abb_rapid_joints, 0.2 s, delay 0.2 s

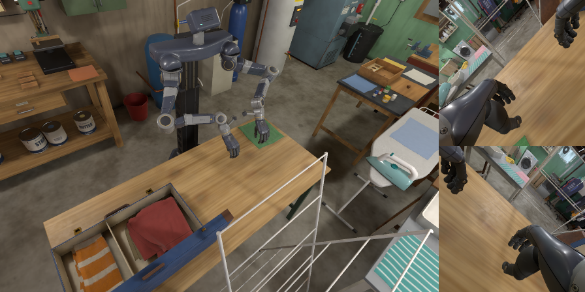R joints 31 65 -92 95 33 -70 60, 530 -53 164, 0 0 -100, 99 17 0, 37, tips 15 21 124, 21 73 126, 4 73 125, -12 73 121, -28 75 109. L joints 50 76 -103 100 44 -55 55, 528 164 165, 0 0 -100, -98 18 0, 36, tips 15 -21 124, 21 -73 126, 4 -72 126, -13 -73 122, -28 -75 110. Torso joints 647. Base. Camera 1208 -734 1235, -52 44 -73, 57 82 9
T_ROB_R: MoveAbsJ [30.7,65.0,-91.7,94.8,33.3,-69.9,60.3], vmax, fine, tool0;
T_ROB_R: g_MoveTo 36.6;
T_ROB_R: Set_thumb [14.9,21.2,124.3];
T_ROB_R: Set_index [20.8,72.7,125.8];
T_ROB_R: Set_middle [4.3,72.8,125.1];
T_ROB_R: Set_ring [-12.1,72.9,121.5];
T_ROB_R: Set_little [-27.5,74.8,109.4];
T_ROB_L: MoveAbsJ [50.2,76.2,-103.2,100.2,43.6,-54.6,54.8], vmax, fine, tool0;
T_ROB_L: g_MoveTo 36.2;
T_ROB_L: Set_thumb [14.7,-21.2,124.3];
T_ROB_L: Set_index [21.0,-72.7,125.6];
T_ROB_L: Set_middle [4.3,-72.0,125.8];
T_ROB_L: Set_ring [-13.0,-73.5,122.1];
T_ROB_L: Set_little [-28.0,-74.7,109.6];
Set_torso [647.4];
Set_base [0.0,0.0,0.0];

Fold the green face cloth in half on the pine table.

T_ROB_R: MoveAbsJ [30.8,65.0,-91.7,94.8,33.4,-69.9,60.2], vmax, fine, tool0;
T_ROB_R: g_MoveTo 36.9;
T_ROB_R: Set_thumb [15.0,20.9,124.3];
T_ROB_R: Set_middle [4.3,72.9,125.1];
T_ROB_R: Set_ring [-12.1,72.9,121.4];
T_ROB_R: Set_little [-27.5,75.0,109.4];
T_ROB_L: MoveAbsJ [50.2,76.2,-103.2,100.2,43.6,-54.6,54.9], vmax, fine, tool0;
T_ROB_L: g_MoveTo 36.0;
T_ROB_L: Set_thumb [14.9,-21.5,124.3];
T_ROB_L: Set_index [20.9,-72.8,125.6];
T_ROB_L: Set_middle [4.4,-72.1,125.8];
T_ROB_L: Set_ring [-13.0,-73.5,122.0];
T_ROB_L: Set_little [-27.9,-74.9,109.6];
Set_base [-17.1,109.5,-0.6];
